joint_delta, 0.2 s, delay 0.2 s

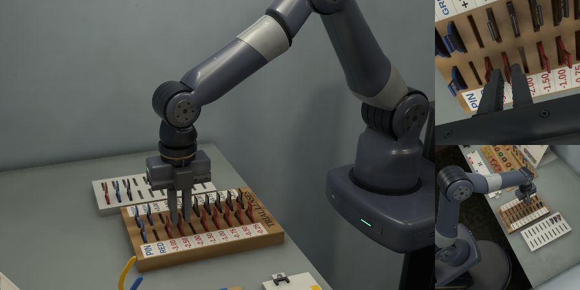R joints -3 44 73 0 62 -82, 577 25 64, 0 0 -100, -100 9 0, 13. Torso joints 456. Camera 872 857 609, -37 -83 -41, -91 41 0

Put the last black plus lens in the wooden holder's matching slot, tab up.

R545496462500542455500
